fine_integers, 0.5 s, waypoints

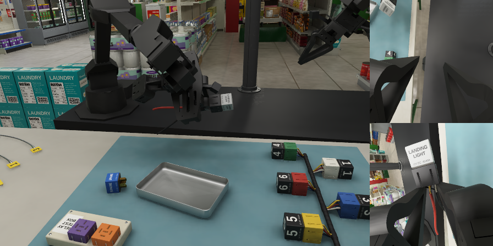R 303 -79 962, -70 21 -68, 71 17 -68, 17. L 167 138 1037, -5 -58 -81, -99 14 -4, 42. Camera 912 37 1196, -88 -24 -41, -24 97 -4
30334,-7875,96232,-15999,-17402,4554,1740,16661,13767,103707,17076,-20039,6004,4230

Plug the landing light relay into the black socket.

36532,-10483,93552,-17744,-22294,467,739,16664,13762,103721,17083,-20035,6008,4230
